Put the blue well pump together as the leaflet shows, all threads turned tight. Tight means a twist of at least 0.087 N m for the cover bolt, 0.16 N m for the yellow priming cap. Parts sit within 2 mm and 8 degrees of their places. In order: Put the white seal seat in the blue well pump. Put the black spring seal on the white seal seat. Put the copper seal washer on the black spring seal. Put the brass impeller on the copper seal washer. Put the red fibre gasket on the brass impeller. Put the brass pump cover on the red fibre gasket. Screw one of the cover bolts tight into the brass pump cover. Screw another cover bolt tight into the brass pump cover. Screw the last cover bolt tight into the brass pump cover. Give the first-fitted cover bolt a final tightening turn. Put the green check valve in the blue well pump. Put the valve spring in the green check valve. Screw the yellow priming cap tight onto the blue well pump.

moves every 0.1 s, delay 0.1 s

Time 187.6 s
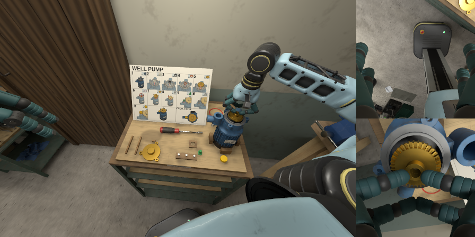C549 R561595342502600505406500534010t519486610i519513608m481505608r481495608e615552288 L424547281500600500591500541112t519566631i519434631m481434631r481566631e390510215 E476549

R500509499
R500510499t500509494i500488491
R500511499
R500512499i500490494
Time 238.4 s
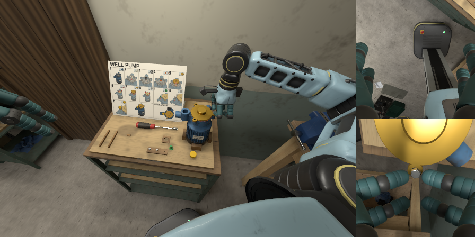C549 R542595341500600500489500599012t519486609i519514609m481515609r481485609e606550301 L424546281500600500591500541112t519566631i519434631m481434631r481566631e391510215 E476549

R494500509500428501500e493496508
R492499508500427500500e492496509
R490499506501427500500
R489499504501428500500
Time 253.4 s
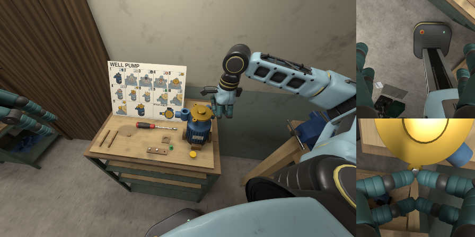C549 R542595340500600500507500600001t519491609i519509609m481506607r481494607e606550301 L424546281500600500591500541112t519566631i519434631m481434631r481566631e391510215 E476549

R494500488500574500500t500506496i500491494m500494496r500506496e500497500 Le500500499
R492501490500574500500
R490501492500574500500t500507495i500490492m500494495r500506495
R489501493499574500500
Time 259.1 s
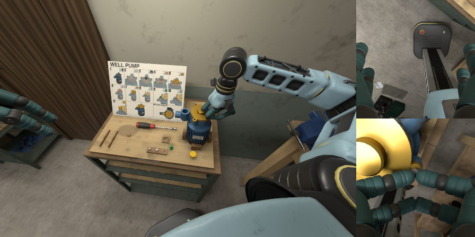C549 R538596336500600500599500514000t519492609i519508609m481505608r481494607e606550302 L424546281500600500591500541112t519566631i519434631m481434631r481566631e391510215 E476549

hold
hold
hold
hold
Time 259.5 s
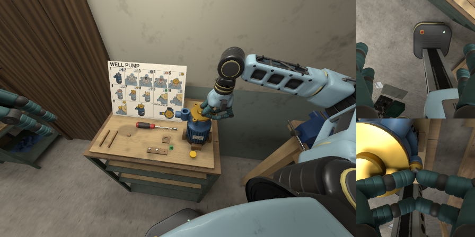C549 R537596336500600500600500495000t519492609i519508609m481505608r481494607e605549303 L424546281500600500591500541112t519566631i519434631m481434631r481566631e391509215 E476549

R500500499500499500500t500505497i500493495m500495496r500505496
R501500499500495500500t500502499i500497498m500498499r500502499
R504500500500476500500t500499500i500501500m500501500r500499500
R507500501500456500500t500496500i500503500m500503500r500497500
R509500502500440500500t500494500i500506500m500505500r500495500
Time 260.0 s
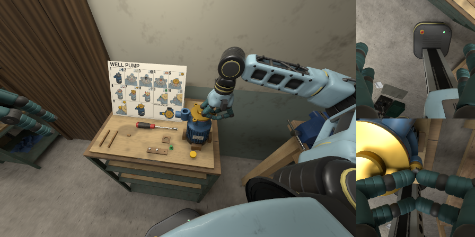C549 R537596336500600500600500507001t519491609i519509609m481506608r481493608e606549302 L424546281500600500591500541112t519566631i519434631m481434631r481566631e391509215 E476549

R510500503500432500500i500506500m500506500r500495500
R510499505500429500500i500503500m500505501r500495501
R509499507500428500500m500504501
R507499509500428500500
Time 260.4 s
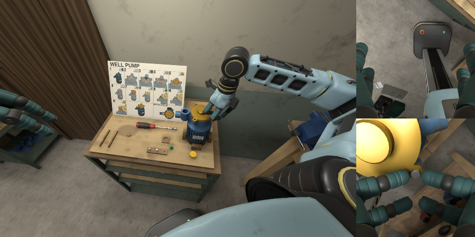C549 R540596337500600500571500570012t519486609i519514609m481512609r481487608e607550300 L424546281500600500591500541112t519566631i519434631m481434631r481566631e391509214 E476549

R504499510500427500500
R502500510500427500500
R500500510500427500500
R498500510500428500500e494496507 Le500500501
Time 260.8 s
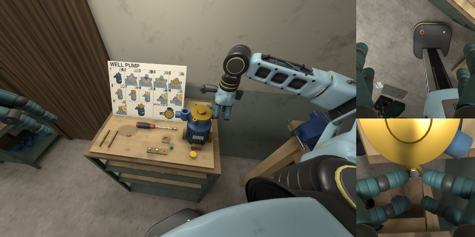C549 R542596340499600500501500600012t519486609i519514609m481514609r481486609e607550301 L424546281500600500591500541112t519566631i519434631m481434631r481566631e391509214 E476549

R496499509500428500500
R493499509501428500500
R491499507501427500500
R490499506501427500500
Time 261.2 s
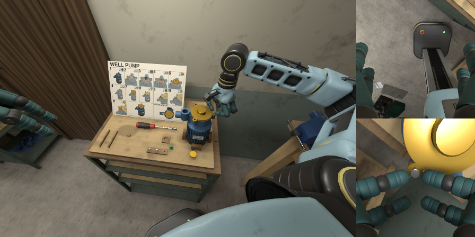C549 R540596344500600500430500572012t519486609i519514609m481514609r481486609e604549303 L424546281500600500591500541112t519566631i519434631m481434631r481566631e391509214 E476549

R490499503500431500500
R492499501500449500500
hold
hold
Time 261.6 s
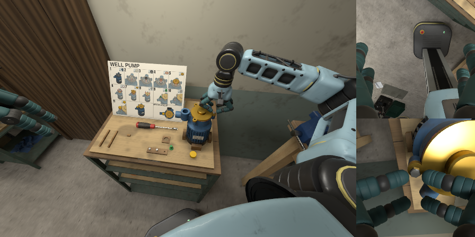C549 R538596345500600500401500512012t519486609i519514609m481514609r481486609e602549305 L424546281500600500591500541112t519566631i519434631m481434631r481566631e391509214 E476549

hold
hold
hold
R500500499500498500500t500505500i500495500m500495500r500505500
R500500499500496500500
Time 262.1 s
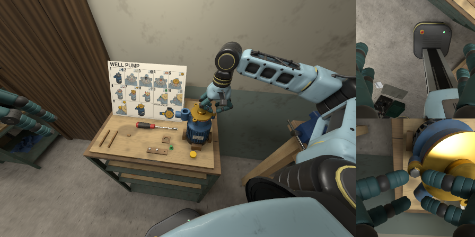C549 R537596345500600500400500506012t519486609i519514609m481514609r481486609e602549306 L424546281500600500591500541112t519566631i519434631m481434631r481566631e391509214 E476549

Rt500505500i500495500m500495500r500505500
R500499499501501500500t500505500i500495500m500495500r500505500
R503499499501521500500t500500501i500495500m500495500r500505500
R507500497500543500500t500501499i500499499m500499499r500501499
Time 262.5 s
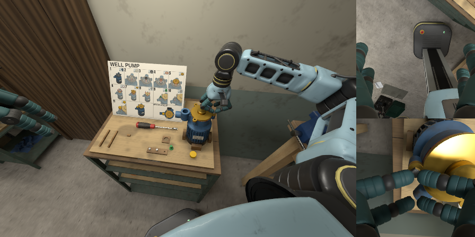C549 R537596345500600500400500504001t519492610i519508609m481508609r481493609e602549305 L424546281500600500591500541112t519566631i519434631m481434631r481566631e391509214 E476549

R509500496500560500500t500503497i500497497m500497497r500502497
R510500494500569500500
R509500492500572500500t500504498i500496498r500503498e506498491
R508500490500573500500i500496497m500497498
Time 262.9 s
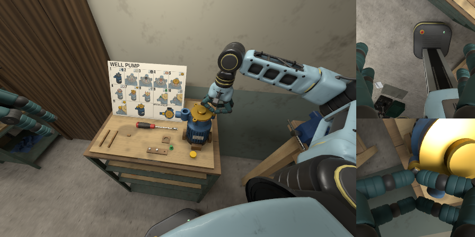C549 R540596344500600500421500561001t519491609i519508609m481506608r481493608e605550303 L424546281500600500591500541112t519566631i519434631m481434631r481566631e391509214 E476549

R506500488500574500500i500495497m500496498r500504498
R503500487500574500500
R501500487500574500500t500505497i500493496m500495497r500504497
R499500487500574500500
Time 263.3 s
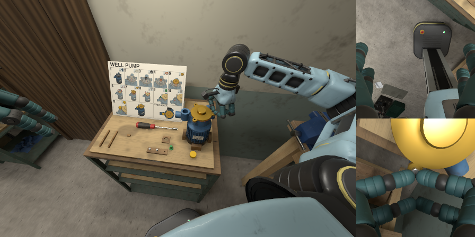C549 R542596341500600500478500598000t519492609i519508609m481506608r481494608e606550301 L424546281500600500591500541112t519566631i519434631m481434631r481566631e391509215 E476549

R496500488500574500500t500505496i500492495m500494496r500506496
R494500488499574500500
R492500490499574500500t500506495i500491493m500494495r500507495
R490500492500574500500
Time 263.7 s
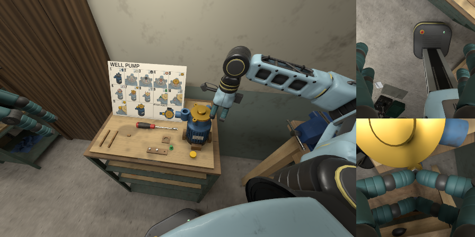C549 R541596338500600500562500578000t519492609i519508609m481505608r481494608e607550300 L424546281500600500591500541112t519566631i519434631m481434631r481566631e391509215 E476549

R489500494500574500500t500507495i500490493m500493494r500507495e494497506
R489500496500570500500e493497507
R491500498500552500500e495497506
Re497499504
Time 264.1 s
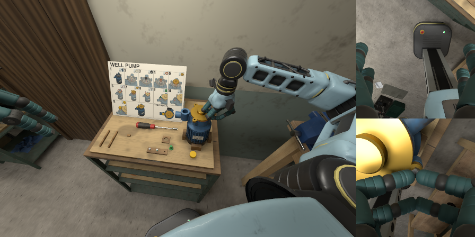C549 R538596336500600500599500512000t519492609i519508609m481505608r481494607e606549302 L424547281500600500591500541112t519566631i519434631m481434631r481566631e391510215 E476549

hold
R499500499
hold
hold
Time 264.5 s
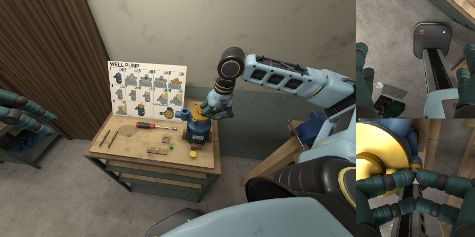C549 R537596336500600500600500495000t519492609i519508609m481505608r481494607e605549303 L424546281500600500591500541112t519566631i519434631m481434631r481566631e391509215 E476549

R500500499500499500500t500505496i500493494m500495496r500505496
R501500499500495500500t500502499i500497499m500498499r500502499
R504500499500477500500t500499500i500501500m500501500r500499500
R507500500500456500500t500496500i500503500m500503500r500497500
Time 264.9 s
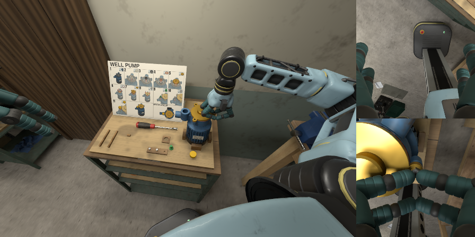C549 R537596336500600500600500501001t519492609i519508609m481506608r481494608e606549302 L424546281500600500591500541112t519566631i519434631m481434631r481566631e391509215 E476549

R509500502500440500500t500494500i500506500m500505500r500495500
R510500504500432500500i500507500m500506500r500494500
R510499506500429500500i500504500r500495501
R509500507500428500500i500501500m500503501
